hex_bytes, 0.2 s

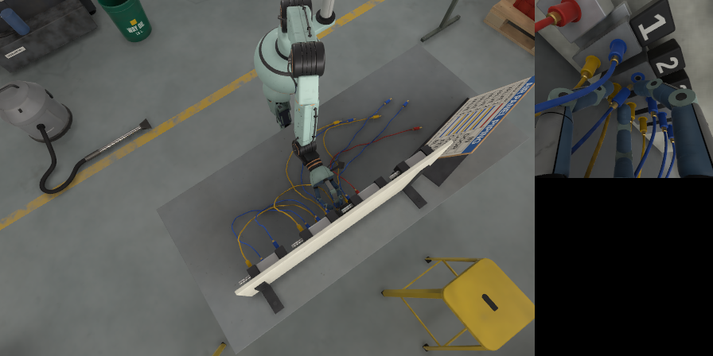R 159 1144 337, 43 17 -89, -74 -49 -46, 28, tips 0 -22 147, 19 11 147, -19 11 146. Base. Camera 2083, -8 93 36, 100 8 0

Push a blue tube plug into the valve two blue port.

7F67FB7F97EB7F6803D098008277F37EC7F280181A7F3800800800800
